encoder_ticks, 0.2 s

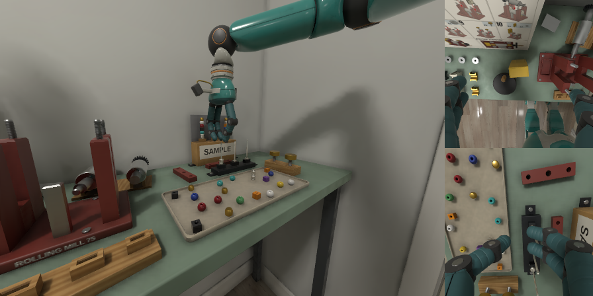R joints 132 83 -101 104 107 -80 44, 515 -285 901, 1 0 -100, 100 1 1, 20, tips 0 -19 145, 12 18 146, -12 18 146. L joints 151 73 -97 89 -60 100 -43, 509 225 1079, 0 0 -100, 0 -100 0, 126, tips 0 75 145, 12 -74 147, -12 -74 147. Torso joints 366. Base. Head -34 10. Camera 170 -52 944, 81 -55 -18, -56 -83 0
3549,2994,904,3227,3268,1134,2548,20,0,-19,145,12,18,146,-12,18,146,3767,2882,946,3065,1371,3191,1558,126,0,75,145,12,-74,147,-12,-74,147,366,0,0,2048,1658,2167

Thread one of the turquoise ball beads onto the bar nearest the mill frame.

3541,3002,895,3329,3243,1174,2638,20,0,-19,145,12,19,146,-12,18,146,3766,2882,945,3065,1370,3190,1557,126,0,75,145,12,-74,147,-12,-74,147,366,0,0,2048,1658,2167
